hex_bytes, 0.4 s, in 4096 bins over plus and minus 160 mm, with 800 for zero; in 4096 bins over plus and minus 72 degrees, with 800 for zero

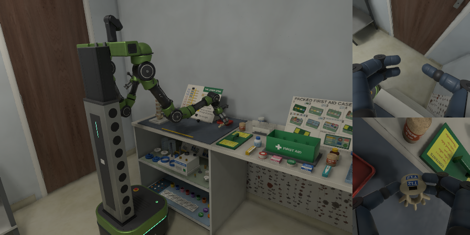R 347 652 1717, 44 83 -34, 1 -38 -92, 34, tips 0 -25 129, 12 26 131, -12 25 131. L -477 401 2142, -73 63 26, 25 -11 96, 35, tips 0 27 129, 12 -26 131, -12 -26 130. Base. Camera 1507, -2 32 95, 100 6 0

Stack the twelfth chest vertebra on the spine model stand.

88C7C97F97CE8EA671DA3800800800800800800800800800800800800800800800B7E800800800800800800800800800800800800
